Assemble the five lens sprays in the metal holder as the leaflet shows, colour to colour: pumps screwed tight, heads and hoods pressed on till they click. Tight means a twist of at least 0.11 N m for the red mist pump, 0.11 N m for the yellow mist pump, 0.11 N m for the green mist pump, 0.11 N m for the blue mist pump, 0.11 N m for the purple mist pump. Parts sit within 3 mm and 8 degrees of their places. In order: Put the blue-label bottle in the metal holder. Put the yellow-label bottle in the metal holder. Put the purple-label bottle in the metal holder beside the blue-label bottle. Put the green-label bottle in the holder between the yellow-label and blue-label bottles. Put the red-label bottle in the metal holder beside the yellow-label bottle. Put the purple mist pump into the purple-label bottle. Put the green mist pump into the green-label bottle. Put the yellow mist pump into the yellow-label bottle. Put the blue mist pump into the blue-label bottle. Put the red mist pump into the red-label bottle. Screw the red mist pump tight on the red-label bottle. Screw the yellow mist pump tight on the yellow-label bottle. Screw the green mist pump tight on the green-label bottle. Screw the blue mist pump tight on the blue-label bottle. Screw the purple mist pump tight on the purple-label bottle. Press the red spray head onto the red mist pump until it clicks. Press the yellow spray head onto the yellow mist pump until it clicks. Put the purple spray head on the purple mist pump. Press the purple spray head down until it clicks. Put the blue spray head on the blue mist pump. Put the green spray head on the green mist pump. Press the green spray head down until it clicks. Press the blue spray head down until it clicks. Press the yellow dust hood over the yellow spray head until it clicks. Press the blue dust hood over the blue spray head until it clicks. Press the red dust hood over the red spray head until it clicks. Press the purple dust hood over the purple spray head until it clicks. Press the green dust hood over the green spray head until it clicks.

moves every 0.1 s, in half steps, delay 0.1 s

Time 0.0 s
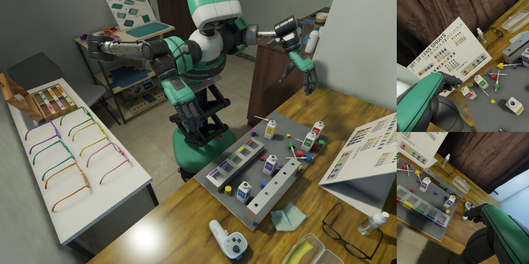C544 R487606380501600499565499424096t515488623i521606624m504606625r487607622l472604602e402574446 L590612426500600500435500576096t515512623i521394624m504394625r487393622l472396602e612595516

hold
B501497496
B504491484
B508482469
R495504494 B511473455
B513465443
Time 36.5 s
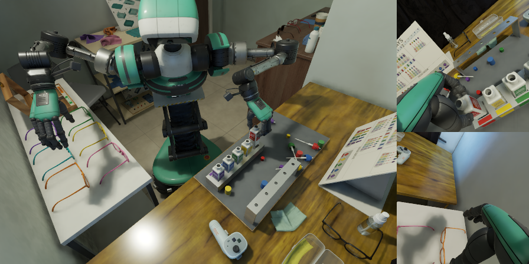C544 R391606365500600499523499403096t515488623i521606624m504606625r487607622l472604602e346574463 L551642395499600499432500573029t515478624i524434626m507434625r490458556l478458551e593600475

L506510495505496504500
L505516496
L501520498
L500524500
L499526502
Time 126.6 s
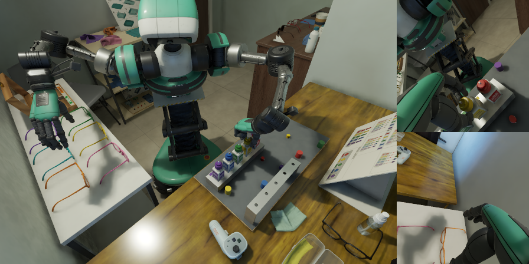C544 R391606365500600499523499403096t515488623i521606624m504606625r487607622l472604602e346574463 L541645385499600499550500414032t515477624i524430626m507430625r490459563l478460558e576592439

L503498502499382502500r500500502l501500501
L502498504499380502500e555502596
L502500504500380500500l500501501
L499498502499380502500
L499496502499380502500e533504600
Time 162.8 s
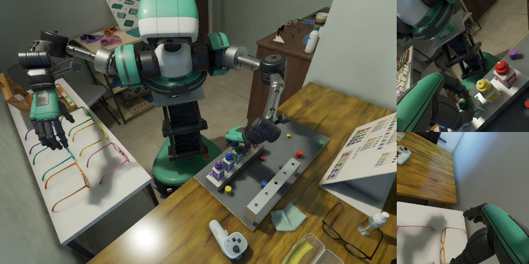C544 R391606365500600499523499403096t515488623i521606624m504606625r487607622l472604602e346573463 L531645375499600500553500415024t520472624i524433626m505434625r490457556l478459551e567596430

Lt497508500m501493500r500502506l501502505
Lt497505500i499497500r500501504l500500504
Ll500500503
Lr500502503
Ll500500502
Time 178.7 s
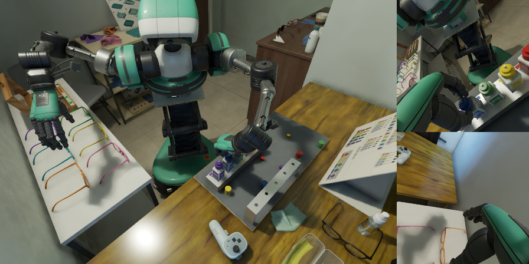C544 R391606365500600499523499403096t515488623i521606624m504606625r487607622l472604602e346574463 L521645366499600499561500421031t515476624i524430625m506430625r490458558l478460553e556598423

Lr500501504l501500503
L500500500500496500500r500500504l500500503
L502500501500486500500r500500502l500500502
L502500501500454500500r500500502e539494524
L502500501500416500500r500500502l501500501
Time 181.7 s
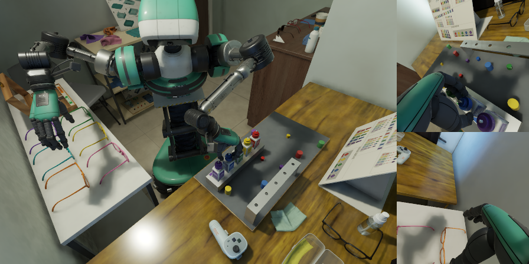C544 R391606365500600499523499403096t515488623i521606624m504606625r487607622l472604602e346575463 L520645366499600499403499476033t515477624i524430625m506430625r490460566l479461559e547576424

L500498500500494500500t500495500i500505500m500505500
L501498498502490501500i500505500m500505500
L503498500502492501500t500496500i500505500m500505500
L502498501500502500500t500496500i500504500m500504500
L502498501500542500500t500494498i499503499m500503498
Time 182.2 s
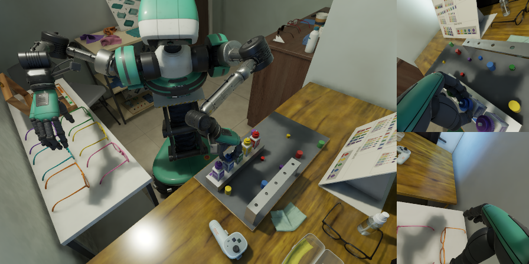C544 R391606365500600499523499403096t515488623i521606624m504606625r487607622l472604602e346575463 L520645366498600500404498471023t515473625i524435626m506435626r490460566l479461559e547577423

L500500500500588500500t501480494i498508497m500508496r500500498l500500498e543474532
L500500503500612500500t503469488i498514495m499514494r500500497
L499498504497618500500m499514494l501500497e571478555
L500502503499620502500t502471488i498516495m499515494r500500497
L502500501499620502500t501473489i497515495m500514494r500500497l501499498e586504572
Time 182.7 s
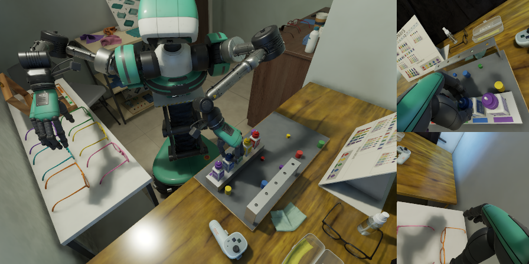C544 R391606365500600499523499403096t515488623i521606624m504606625r487607622l472604602e346574463 L520645367499600501414499552018t516469624i524436625m505437625r490460563l479461556e558572432

L502500501499620502500t501475490i497514495m500513494l500500498
L500500503499618502500t501477492i498513496m500512495r500499497l500500498e578528573
L500500503499610502500t500479492i499512496m500511495l500500498
L502498501499600502500t500480493i499511496m500510496r500499497l500499498
L503500500499592502500t499482494i498510497m500509497l500499498
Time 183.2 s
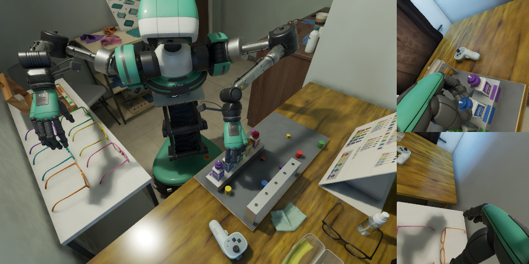C544 R391606365500600499523499403096t515488623i521606624m504606625r487607622l472604602e346574463 L521645367500600501501499600018t516470624i524437625m506437625r490459559l478460553e578577449

L503500500499588502500t499482494i498509497r500499498
L503500500499586502500l500499499
L504500498500586503500r500499499
L502500497500588503500
L501500498502592504500t500480494i498511497m500511496r500499499
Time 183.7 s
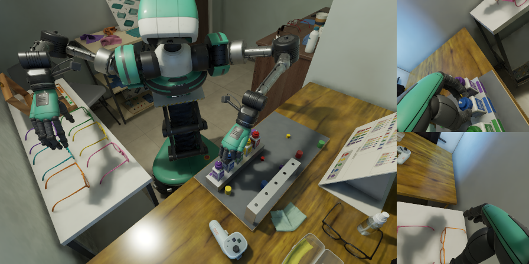C544 R391606365500600499523499403096t515488623i521606624m504606625r487607622l472604602e346574463 L521645366501600500572500569019t515470624i524436625m506436625r490458556l478458551e584588453

L500500500503602502500t500480493e470534443
L500502500502612501500
L500502497502618501500m500510496
L500500497502616501500e420514413
L498500499502592501500t500481494i499510497m500509496
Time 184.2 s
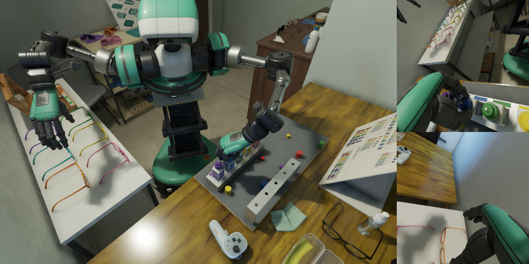C544 R391606365500600499523499403096t515488623i521606624m504606625r487607622l472604602e346574463 L521645366500600499598500480019t516470624i523436625m506437625r490457556l478458551e575597438

L500500500503564500500
L502500501503548500500t496482494
L502500501501544498500t494483494
L500500500501544498500m500507497
L500500500500542500500e462494477
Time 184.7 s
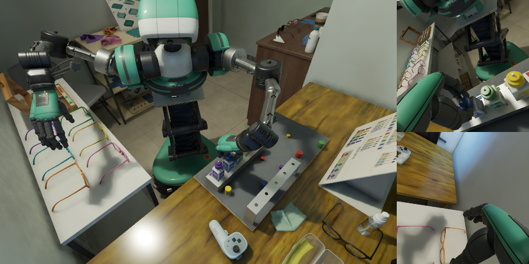C544 R391606365500600499523499403096t515488623i521606624m504606625r487607622l472604602e346574463 L521645366499600500574501432018t519470624i524435626m506438625r490457556l478458551e561598426

L500500500500530500500t493482494
hold
Lt491482494i498513496m501508497
hold
Lt495486496i498511497m501506498
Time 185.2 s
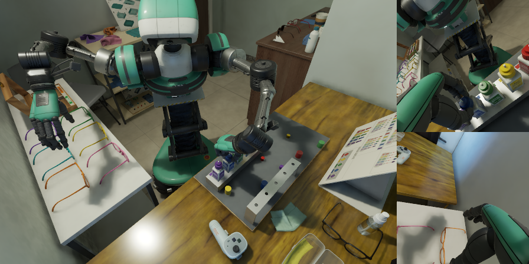C544 R391606365500600499523499403096t515488623i521606624m504606625r487607622l472604602e346574463 L521645366498600500562501421018t516470624i524435626m505438625r490457556l478458551e556598422

Lt502494499i499504499m500502499
L502498501t505500500i500499500m499499500
Lt504501500i500499500m499498500
Lt502501500i500499500m500497500
Lt501502500i500498500m500497500
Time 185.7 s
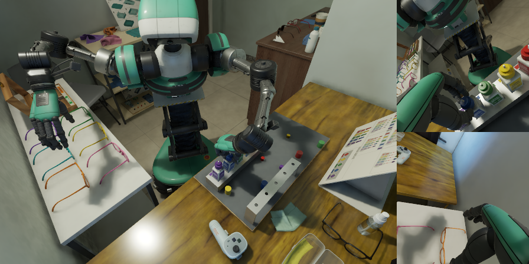C544 R391606365500600499523499403096t515488623i521606624m504606625r487607622l472604602e346574463 L521645366499600500561501421022t519472624i524432626m505437625r490457556l478458551e556598422

Lt500505499i500495499m500494500r500500501l500500501
Lt498510500i500492500m501490501r500500503l501502503
Lt497508500r500503505l500501503
Li499497500m501495500r500502506l501502505
Lt498501500r500500504l500500503
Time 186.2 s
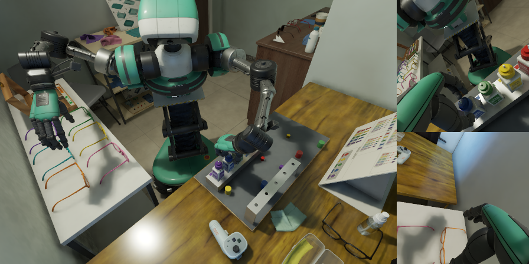C544 R391606365500600499523499403096t515488623i521606624m504606625r487607622l472604602e346574463 L521645366499600500561501421040t517481624i524424626m506426626r490459560l478460554e556598422

Lr500500504l500500503
Lt499500500m500499500r500500502l500500502
Lr500500502
L500498500500498500500r500500502l501500501
L500492500500478500500l501500501
L500486500502452501500
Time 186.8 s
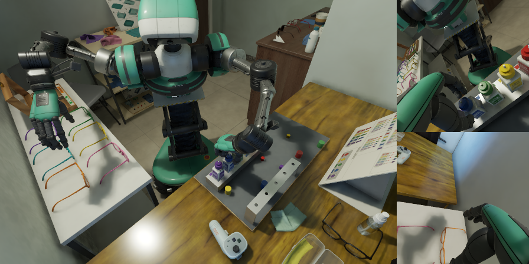C544 R391606365500600499523499403096t515488623i521606624m504606625r487607622l472604602e346574463 L521645366499600500562501421042t515481624i523425626m506425625r490459565l478460558e556598422

L502476501500424500500l500501501e565490546
L502468501499402502500e582480564
L500466500499392502500e584476578
L497470500500388500500e576480582
L495474496500388500500e561474578
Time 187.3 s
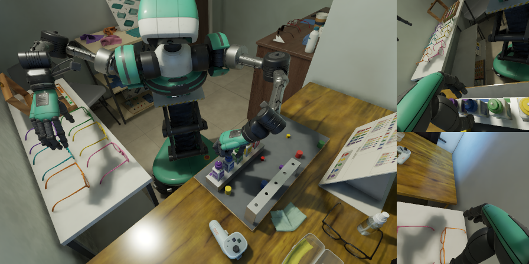C544 R391606365500600499523499403096t515488623i521606624m504606625r487607622l472604602e346574463 L521639366499600500598501479042t515481624i523424626m506425625r490460566l479461560e572594435

L494478495499388502500e548468573
L492480494497394500500e530454560
L491486496497402500500e511442546
L490488493499406502500e497438530
L490492493499408502500e482436514
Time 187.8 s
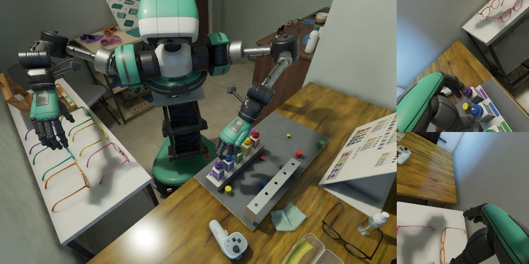C544 R391606365500600499523499403096t515488623i521606624m504606625r487607622l472604602e346574463 L519634364500600500573500569042t515481624i523424626m506425625r490460566l479461560e582584451

L490492493498410499500e471440498
L492494494500408497500e470464480
L492492491501404498500e460472463
L490494490501398498500e440462450
L490492487500392497500e418456439
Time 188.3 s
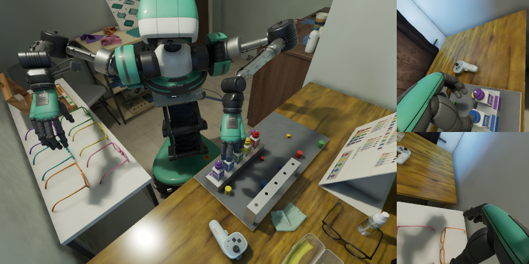C544 R391606365500600499523499403096t515488623i521606624m504606625r487607622l472604602e346574463 L517633363499600501498499600042t515481624i523424626m506425625r490460566l479461560e575572449

L488494489500388497500e405462434
L488496489500388497500e396474432
L488500489502388497500e393492433
L488500489502386497500e395512434
L486504489501386498500e399528437
